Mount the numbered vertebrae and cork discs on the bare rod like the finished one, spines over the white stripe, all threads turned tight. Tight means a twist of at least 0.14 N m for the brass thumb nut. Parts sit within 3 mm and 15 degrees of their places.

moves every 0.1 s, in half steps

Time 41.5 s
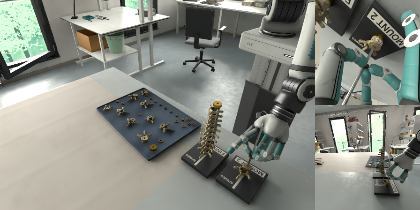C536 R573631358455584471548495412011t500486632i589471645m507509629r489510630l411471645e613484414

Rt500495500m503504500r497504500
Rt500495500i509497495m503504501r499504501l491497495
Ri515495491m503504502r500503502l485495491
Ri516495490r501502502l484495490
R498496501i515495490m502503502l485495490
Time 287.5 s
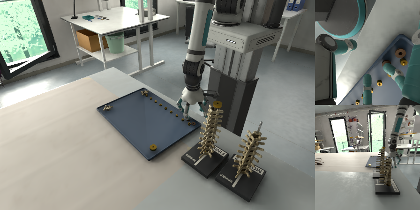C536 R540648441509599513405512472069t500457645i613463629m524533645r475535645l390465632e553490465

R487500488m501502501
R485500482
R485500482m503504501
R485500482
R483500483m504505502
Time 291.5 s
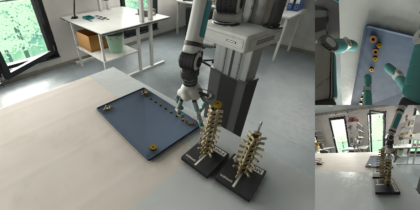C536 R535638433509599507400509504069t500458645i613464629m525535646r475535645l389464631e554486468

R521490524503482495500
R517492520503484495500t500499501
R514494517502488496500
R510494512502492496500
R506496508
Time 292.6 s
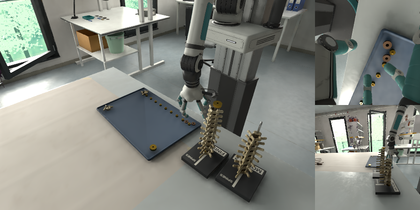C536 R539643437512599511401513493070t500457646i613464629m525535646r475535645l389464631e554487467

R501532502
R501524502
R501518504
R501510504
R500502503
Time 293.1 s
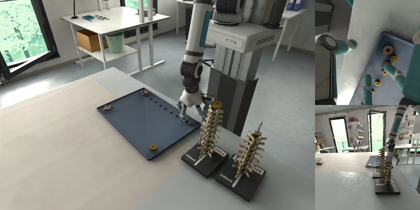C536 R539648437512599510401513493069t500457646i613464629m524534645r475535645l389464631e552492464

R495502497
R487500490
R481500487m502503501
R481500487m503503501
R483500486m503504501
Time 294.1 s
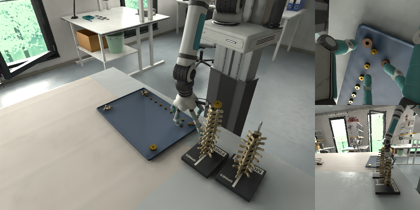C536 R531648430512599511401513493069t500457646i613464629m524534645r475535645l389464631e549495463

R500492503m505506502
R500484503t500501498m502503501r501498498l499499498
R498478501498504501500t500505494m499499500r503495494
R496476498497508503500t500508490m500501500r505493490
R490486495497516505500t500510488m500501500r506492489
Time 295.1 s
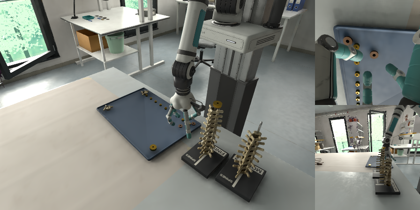C536 R525646425504600503403503523048t500474633i613464629m527538646r486518633l391465633e549493465

R487504490494522508500t500502500r502497500
R491502492497516505500t500503500
R495500497497508503500t500503500
R498498501498502501500t500503500
R501498504
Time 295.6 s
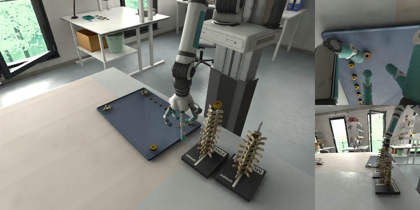C536 R523646423500600500406500533044t500477633i613464629m527538646r488516633l391465633e549494464

Rt500503500
Rt500504499i499500501m499498500r501498499
Rt500508496i496501503m495492499r504495496l498500498
R500492503t500501500i500499500m499498500r501500500l496499496
R500476503i501500499m498496497r499501501
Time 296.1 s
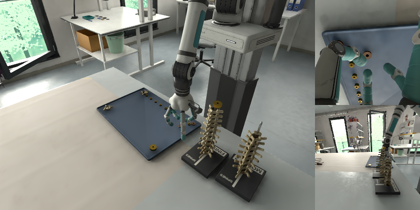C536 R523645423500600500406500533034t500483631i611464630m525534646r490514631l392465634e549494464

R500470503m497496493
R503482503m495493489
R503496500m494492489
Rm494492493
Rm494492497
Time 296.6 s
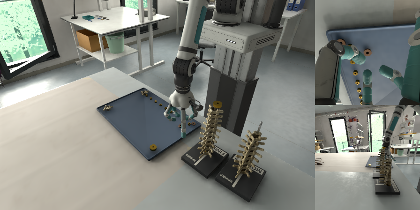C536 R523643423500600500406500533029t500481632i611464631m518524633r488515633l392465633e550491466

Ri502499498m494492499
Rm497495500
Rm497496500
R500500503m498497500
hold
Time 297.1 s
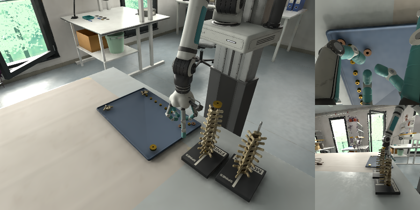C536 R523643423500600500406500533024t500481633i612464630m512517633r488515633l392465633e550491466

R500498503
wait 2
R500518503
R500536503
R501540504
R501530504
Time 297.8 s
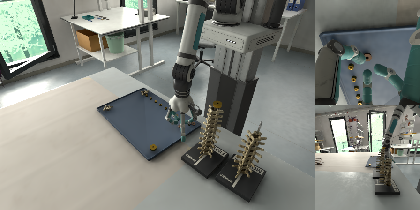C536 R523648423500600500406500533023t500481633i612464630m512516633r488515633l392465633e549496463

R500524503
R500522503
R503518503
R503512503
R500506503
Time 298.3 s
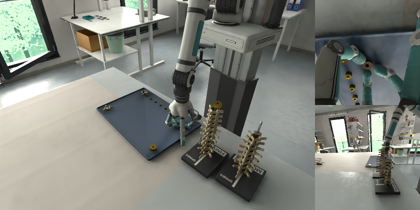C536 R523654423500600500406500533022t500481632i612464630m511516632r488515632l392465633e547500461

hold
Rt500503501m498498501r502498501
R503506503t500504501m497497501r503497501
hold
Rt500504501m498497501r503497501
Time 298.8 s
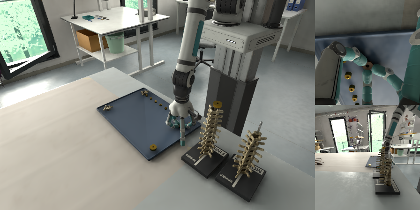C536 R523654423500600500406500533016t500484632i612464630m509513632r490513632l392465633e547500461

Rt500499500m501500500r500501500
Rt500501499i499500501m499499499r501499499l497499497
Rt500502498i497501503r501499498l500500499
Ri495502504m499498499l501500501
R501500504i495502504r501499500l502500501
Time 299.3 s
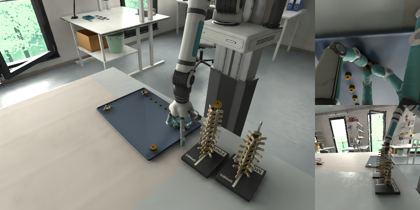C536 R523654423500600500406500533014t500485631i611464631m509512631r491512631l393465635e547500461

R501494504i496501503l501500500
R501484504i494502504
R501474502i494502505l504502503
R503468503i494502504m498498499r502498498l506502504
R501468504t500502499i494502504r502497498l506502504
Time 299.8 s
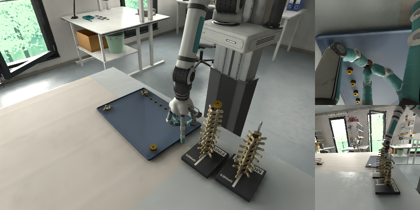C536 R523650423500600500406500533013t500486631i602467638m509512631r491512632l398467638e549497463

R500476503t500503499l506502504
Rt500503498i494502503l507502504
Rt500504498i494502503m498497498r502497498l507502504
Ri494502503l506502503
Ri495502503l505502503
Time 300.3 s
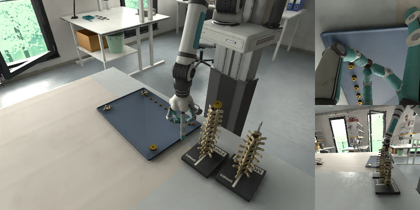C536 R523647423500600500406500533013t500486632i593470643m508512632r491511632l407470643e549495464

R501486504t500504497i496501502
R501466504
R501444502
R501428502
R502412499
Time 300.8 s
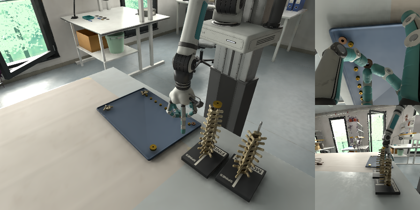C536 R523637423500600500406500533013t500486632i589471645m508512632r491512632l410471645e552487468

R504400499
R505392496
R505390496
R506390495
R506390495
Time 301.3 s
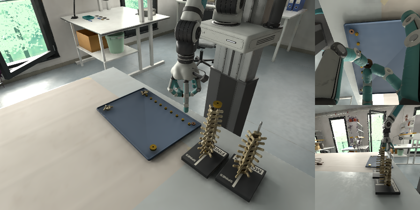C536 R524608421500600500406500533013t500486632i589471645m508512632r491512632l410471645e561471482

R514396486500498500500
R525404471500496500500
R541426450502494499500
R554458431502492499500
R562484419500492500500
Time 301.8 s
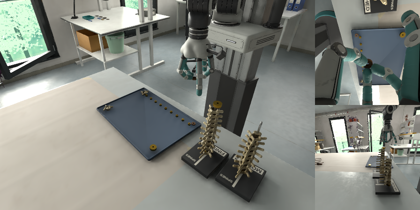C536 R531587412500600500404500529013t500486632i589471645m508512632r491512632l410471645e570466486

R565498416500492500500
R568502416500490500500
R568504419499490498500
R567504418497492500500
R567504418497492500500
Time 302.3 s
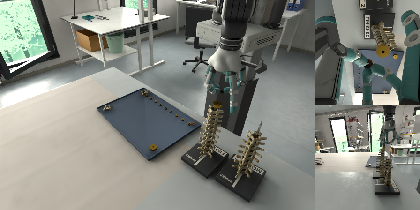C536 R549587389500600501402500521013t500486632i589471645m508512632r491512632l410471645e575474472

R565504419499490498500
R562504422499490498500
R556502430498492501500
R549500440498494501500
R539500454499496498500
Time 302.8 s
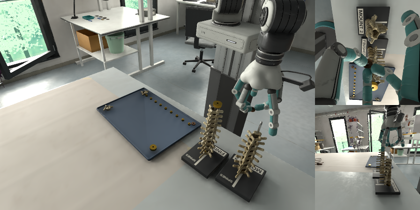C536 R567589365499600501401499513013t500486632i589471645m508512632r491512632l410471645e580486459

R530500467499496498500
R517500483
R508498494
hold
hold
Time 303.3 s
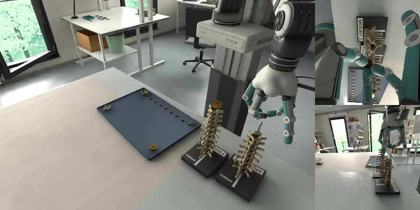C536 R571589360500600500401500511013t500486632i589471645m508512632r491512632l410471645e582490455

hold
R503508503
R503518503
R503520503500510500500
R500514503498524501500
R501508504498544501500
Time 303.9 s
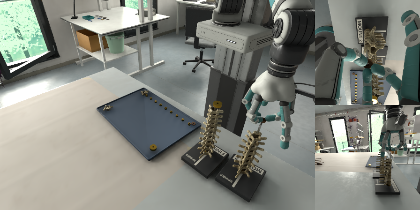C536 R572593360500600500402500519013t500486632i589471645m508512632r491512632l410471645e582492454

R501504504499560498500
R501502504499568498500
R500502503500568500500t500505496m497497498r501497499l501500500
R500502503500564500500
R501504504500556500500
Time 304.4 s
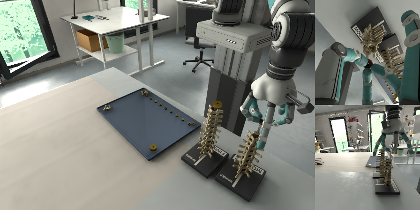C536 R572594360500600500426500567013t500486632i589471645m508512632r491512632l411471645e582492454

R501502504500534500500
hold
hold
Rt500504497r503496497
hold
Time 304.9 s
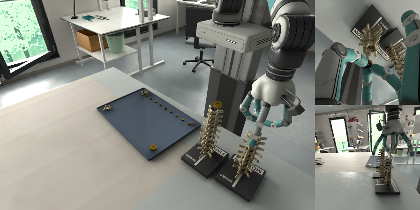C536 R572595360500600500441500581013t500486632i589471645m508512633r490512633l411471645e582492454

hold
hold
hold
R501518504
R501536504
R501542504
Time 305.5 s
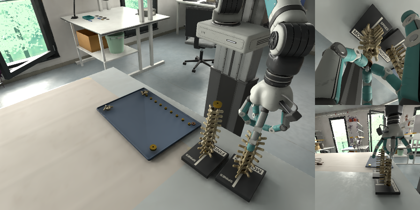C536 R572600360500600500441500581013t500486632i589471645m508512632r491511633l411471645e582494453

R501532504t500503498m498497497r502497497
R501516504t500501499m499499499r501499499
R501504504t500499500m500501500r500501500
Rm501501500
Rt500499500r499501500
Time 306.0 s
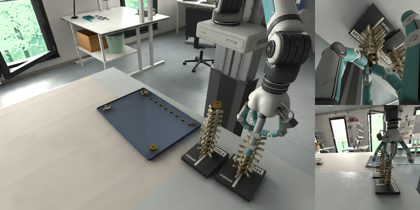C536 R572604360500600500441500581013t500485632i589471645m508512632r491512633l411471645e581496451

R500496503t500498500i504499498m502502500r498502500l496499498
Rt500496500i512496493m502503500r498503500l487496493
Ri513496492l487496492
Rt500497501i513496492l487496492
Ri511496492l488496491
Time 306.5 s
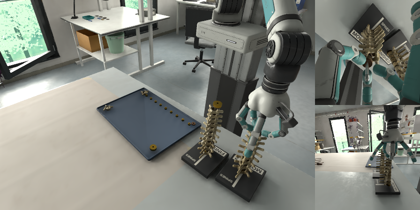C536 R572604360500600500441500581021t500481632i601467638m510515632r489515633l399467638e581496452

R501494504t500498501i509497494m502501501r499502500l489496491
R501484504t500496500i508497494m503503500r498504500l492497493
R500474503
R500480503
R501492504i501500498
